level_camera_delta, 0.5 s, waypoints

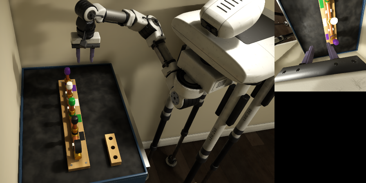R -115 706 904, 0 100 0, -96 0 -27, 43. Base. Camera 923, 11 69 72, 99 -15 0

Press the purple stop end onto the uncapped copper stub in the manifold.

done
